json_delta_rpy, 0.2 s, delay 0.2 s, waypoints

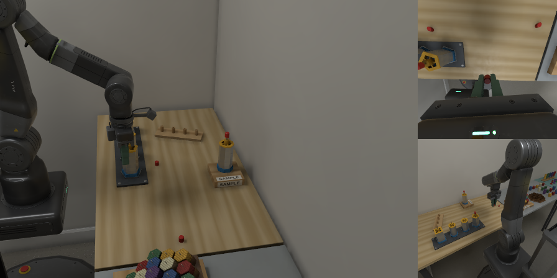R 384 -108 983, 0 -1 -100, 13 -99 1, 15. Base. Camera 391 -1177 1672, 20 84 -50, 98 -21 4

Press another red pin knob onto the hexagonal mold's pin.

{"arm": {"position": {"x": 6.9, "y": 101.8, "z": 15.4}, "rotation": {"roll": 0.3, "pitch": 0.0, "yaw": 0.8}, "grip": 0.00}, "base": {"forward": -0.3, "left": -0.3, "turn_left": 0.0}}
